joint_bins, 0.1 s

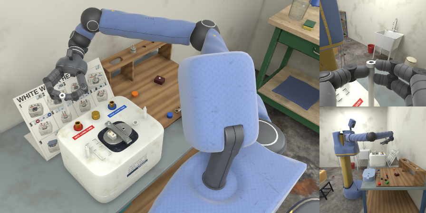R joints 88 42 -82 95 -62 66 124, 678 -40 384, -59 74 -31, 77 64 5, 7, tips 0 -17 159, 15 13 159, -15 12 160. Torso joints 704. Base. Camera -63 298 1113, 47 -54 -70, -71 -70 7

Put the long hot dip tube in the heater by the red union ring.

116 131 139 128 133 132 138 0 128 128 128 128 128 128 128 128 128 128 128 128 128
